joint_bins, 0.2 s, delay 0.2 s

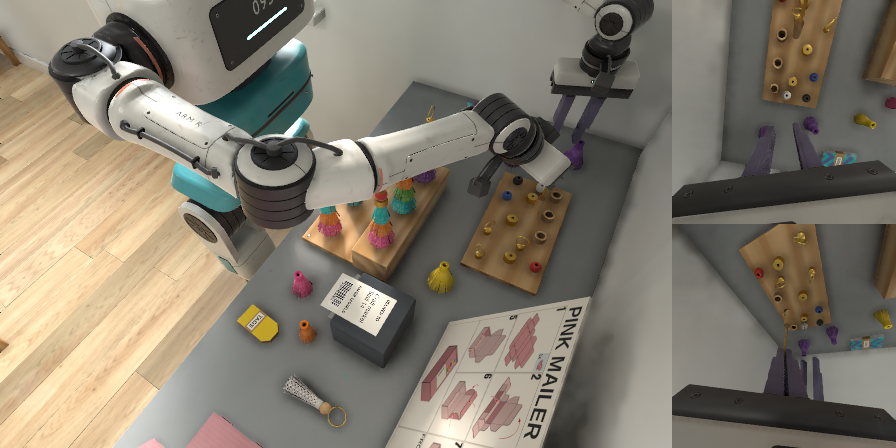R joints 86 6 -96 65 -89 40 -3, 613 144 192, 33 59 -74, -87 49 0, 3. L joints 91 31 -107 51 99 -80 -51, 605 320 131, -2 4 -100, -94 -34 0, 33. Torso joints 403. Base. Camera 610 -468 773, -37 46 -81, 84 54 -8

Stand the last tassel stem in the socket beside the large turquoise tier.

136 129 128 153 124 132 142 1 127 125 127 123 122 128 105 66 127 128 128 128
